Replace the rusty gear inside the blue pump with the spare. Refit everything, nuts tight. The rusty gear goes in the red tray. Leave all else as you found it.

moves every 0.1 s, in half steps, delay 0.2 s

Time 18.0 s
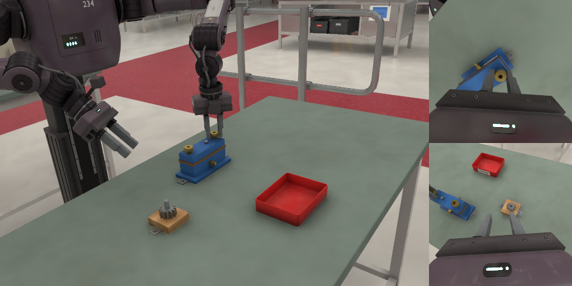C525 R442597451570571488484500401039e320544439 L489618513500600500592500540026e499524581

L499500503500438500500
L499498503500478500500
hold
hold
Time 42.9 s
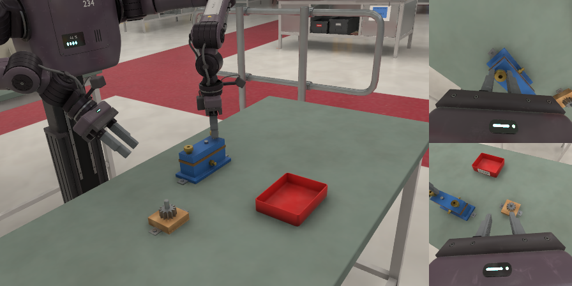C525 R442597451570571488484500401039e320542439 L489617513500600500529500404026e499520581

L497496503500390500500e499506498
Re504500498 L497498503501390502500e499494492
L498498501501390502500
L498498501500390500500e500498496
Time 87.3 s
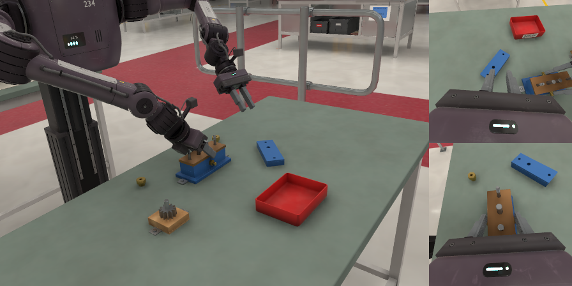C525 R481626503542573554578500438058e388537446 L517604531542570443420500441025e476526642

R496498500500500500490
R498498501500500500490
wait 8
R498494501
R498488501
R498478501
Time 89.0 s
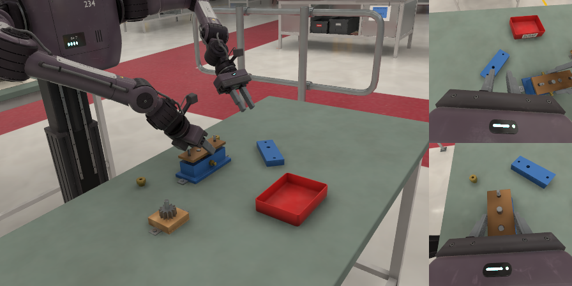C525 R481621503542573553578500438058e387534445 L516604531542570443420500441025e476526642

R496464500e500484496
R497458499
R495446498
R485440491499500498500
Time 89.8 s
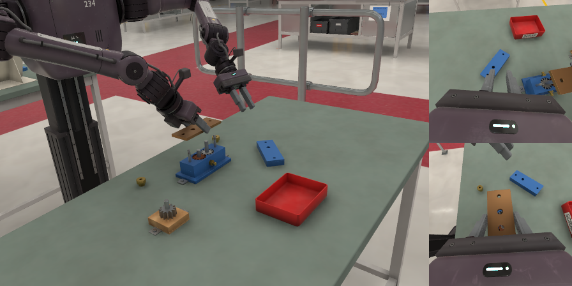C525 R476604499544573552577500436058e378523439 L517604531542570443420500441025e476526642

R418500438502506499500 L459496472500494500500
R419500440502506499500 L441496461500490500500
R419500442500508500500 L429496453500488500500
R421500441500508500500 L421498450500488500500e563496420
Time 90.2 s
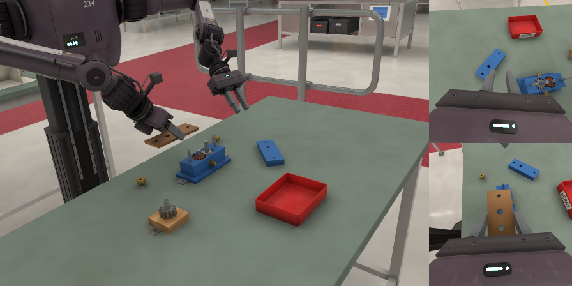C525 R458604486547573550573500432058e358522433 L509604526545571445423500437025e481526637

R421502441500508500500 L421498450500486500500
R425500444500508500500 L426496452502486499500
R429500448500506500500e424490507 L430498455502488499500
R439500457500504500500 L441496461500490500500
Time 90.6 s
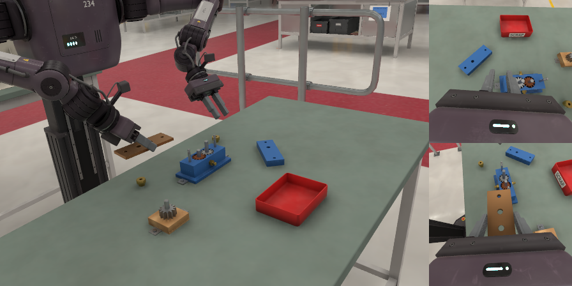C525 R439605472550573546568500427058e338522432 L490603514551571451430501429025e494526615

R452498466500504500500 L454498470498492501500
R459498472500504500500 L462500478500492500500
R463496475500504500500 L459498477501492502500e500500367
R455498467500506500500 L458508475501492502500e485450347
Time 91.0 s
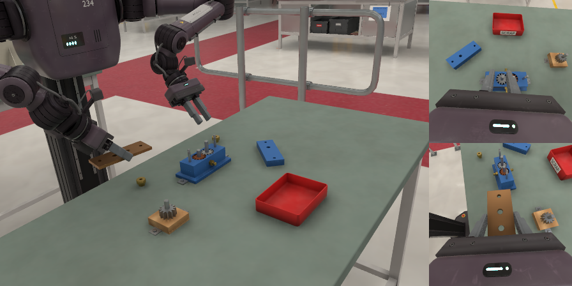C525 R429606464551573545566500425058e325521435 L480603507553571453434500425025e499531588

R438500453500506500500 L462528473500490500500e468434344
R425500444502506499500 L469538479499492498500e460452371
R426498445500508500500e434516529 L482534488e470474423
R438498458500506500500e450514526 L494526501e484486470
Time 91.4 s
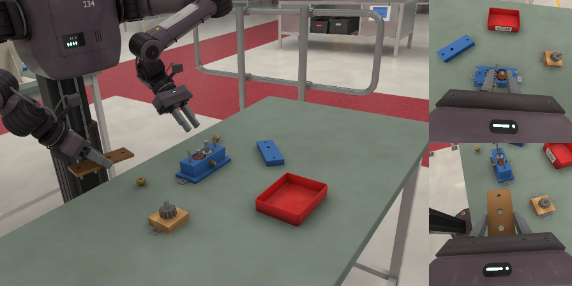C525 R415606453554573543562500422058e312522440 L472609501556570455437500422025e492521557

R458498475500504500500 L501512506501498502500e496496491
R481496487
R493496494 L500500504
R497496499
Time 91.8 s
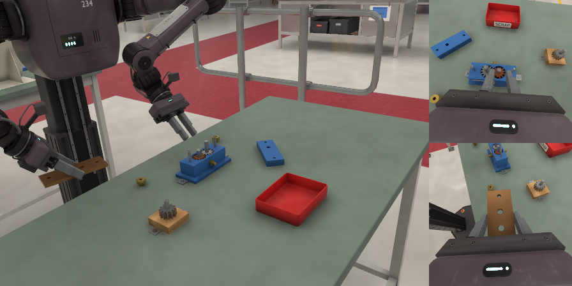C525 R407607448555573541560500420058e303524445 L473612501556571456438500421025e490519553

hold
hold
hold
hold
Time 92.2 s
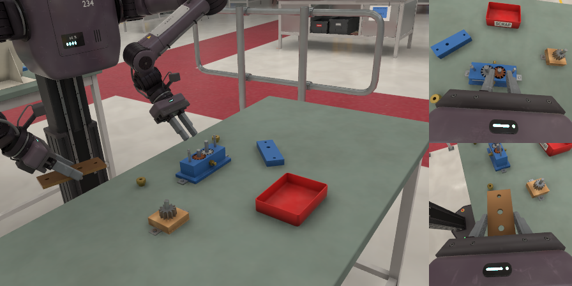C525 R407607447555573541560500420058e303524445 L472612501556571457438500421025e490519553

R502496505 L501500506
R502496505 L501500508
hold
hold
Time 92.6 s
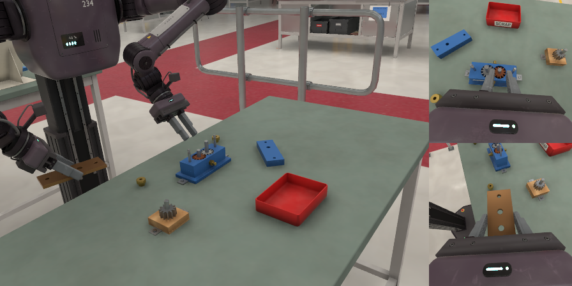C525 R407607448554573541560500420058e303524445 L473612501555571456438500421025e491519553

hold
R499494503 L507516495
L517534488
L522542486
L522538486
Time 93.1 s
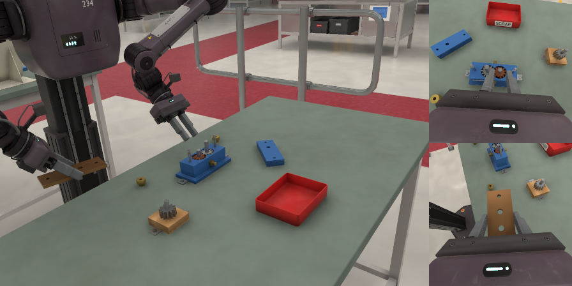C525 R407607448555573541560500420058e303524445 L474615500556571457438500421025e491521554

L516532491
L509524496e503512507
L502512499
hold
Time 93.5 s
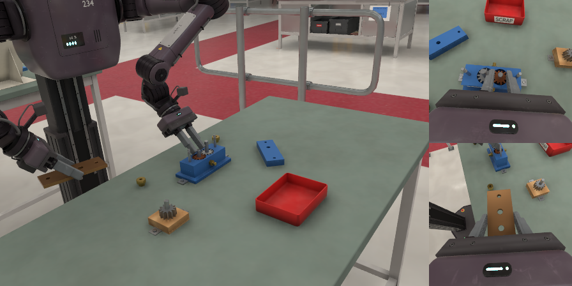C525 R407607448554573541560500420058e303524445 L478623497556571457438500421025e492524555

hold
L500498504500500500475
hold
hold
hold
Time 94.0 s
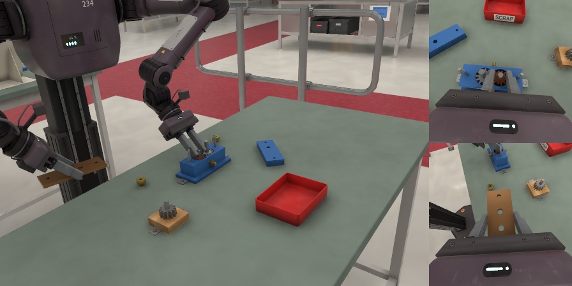C525 R407607448555573541560500420058e303524445 L478624497556571457438500421025e492524556

hold
hold
hold
hold
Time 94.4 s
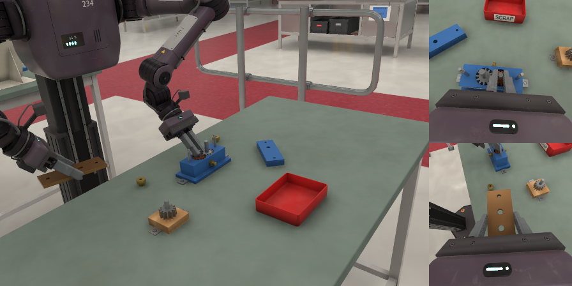C525 R407607448555573541560500420058e303524445 L478624497556571457438500421011e492524556

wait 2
L499490503
L499480503
L499468503
L499460503
L497450503
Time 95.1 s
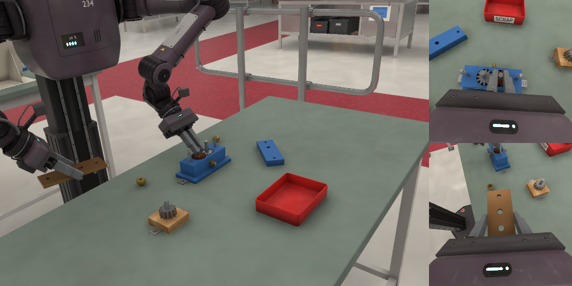C525 R407607448554573541560500420058e303524445 L478620497555571457438500421011e492523557

L499442503
L503430501e502462514
L507424497e502454519
L529438481499504498500e506460534
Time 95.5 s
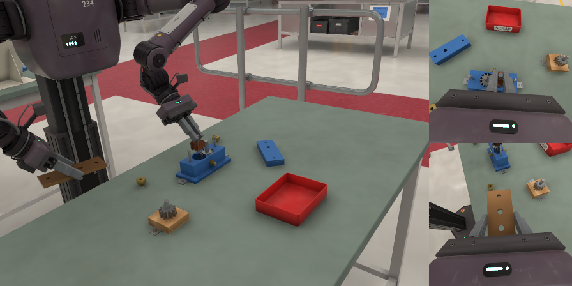C525 R407607448554573541560500420058e303524445 L479606496555571457438500421011e493517560

L554460463499506498500e510472548
L570484450498508501500e511488545
L576500444498508501500e508498534
L578506444500508500500e505504515
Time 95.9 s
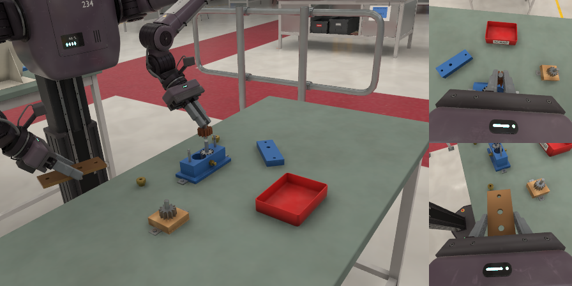C525 R407607448555573541560500420058e303524445 L489599489554571455435500424011e495510568

L577508442500508500500e501504502
L575508443498508501500
L576508444497508499500
L578508444499508498500
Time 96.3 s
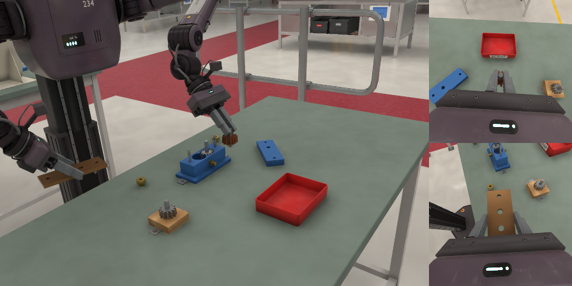C525 R407607448555573541560500420058e303524445 L506601475551571452431500427011e496511569

L576510444500508500500
L576518444498510501500e490522458
L572526446497510499500e490536457
L563538455499508498500e490558458
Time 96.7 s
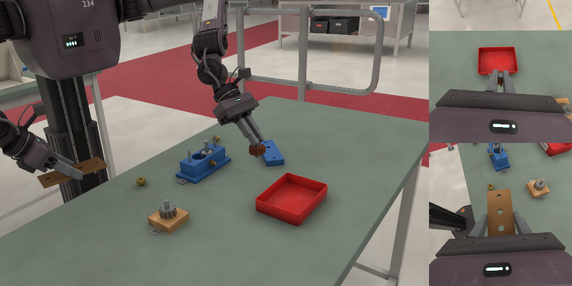C525 R407607448554573541560500420058e303524445 L525605460547571448426500433011e494515563

L550548465500506500500
L532544479500506500500
L517528488
L505514498
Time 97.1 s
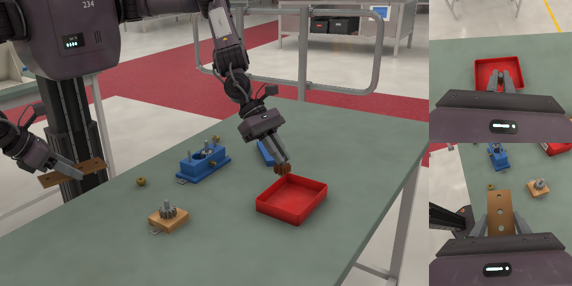C525 R407607447555573541560500420058e303525445 L535614452545571446423500436011e492525556

L499504503
hold
hold
hold
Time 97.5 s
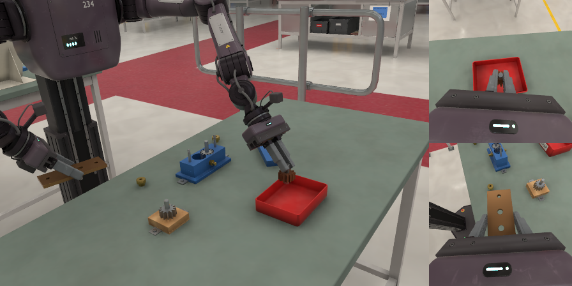C525 R407607448555573541560500420058e303525445 L535615452545571446423500436011e491527554

hold
L499518503
L500538504
L498544505
L499536503
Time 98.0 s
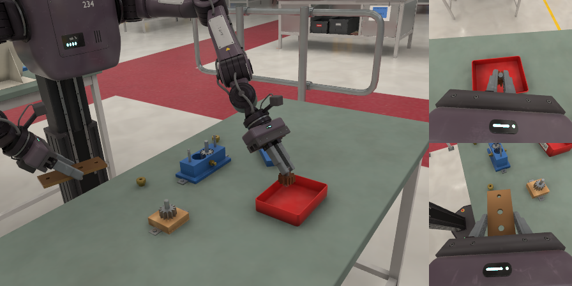C525 R407607448555573541560500420058e303525445 L535621452545571446423500436011e490530553

L497528503
L498520505498500501534
L498510505
hold
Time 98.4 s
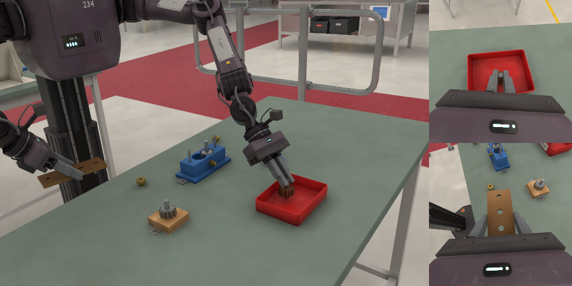C525 R407607448555573541560500420058e303525445 L535627452545571446423500436011e489535552

hold
hold
hold
hold
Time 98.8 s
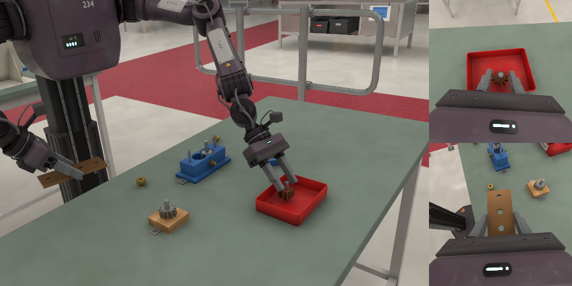C525 R407607448555573541560500420058e303525445 L535628452545571445423500436045e489535551

L500498504
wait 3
L496472506
L493446510
L490424513
